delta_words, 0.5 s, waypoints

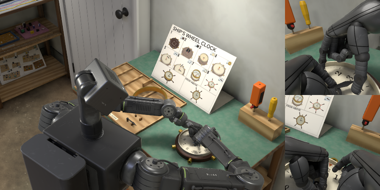R 246 1197 1179, -30 90 33, 74 0 67, 43, tips 12 1 105, 12 77 106, 5 37 62, -8 34 55, -18 33 50. L 234 1222 1185, 20 84 -51, -96 6 -27, 0, tips 14 -35 104, 15 -41 105, 5 -38 53, -8 -36 47, -18 -35 43. Base. Camera 2054, 0 63 78, 100 1 0

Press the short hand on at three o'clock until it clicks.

R right 45 up 6 near 17 tipaway 6 ccw 16 tipleft 9 close 2t500502500i501498500m500500501r500500501l501500500 L down 2t501479490i504523487m500500500r500500499l500501501
